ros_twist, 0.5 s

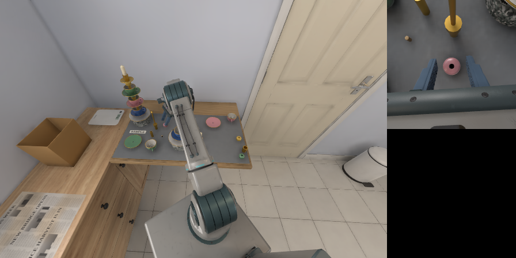R 683 -76 877, 0 50 -87, 100 1 0, 46. Base. Head -31 48. Camera -9 110 1553, 58 -35 -74, -52 -86 0

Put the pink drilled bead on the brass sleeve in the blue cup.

twist: {linear: {x: -0.002, y: 0.001, z: -0.042}, angular: {x: 0.00, y: 0.00, z: 0.00}}
gripper: {position: 0.046}
cmd_vel: {linear: {x: 0.000, y: 0.000}, angular: {z: 0.000}}
head: {pan: 0.00, tilt: 0.00}
